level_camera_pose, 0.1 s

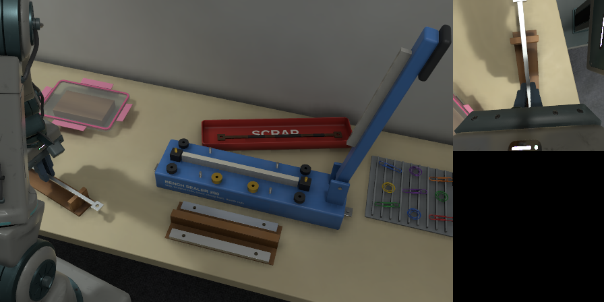R -389 901 722, 1 100 1, -55 1 -84, 7. Base. Camera 951, 1 75 66, 100 -2 0
R403725431501600501445501416007 B500500500

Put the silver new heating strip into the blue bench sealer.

R403724430501600501445501416004
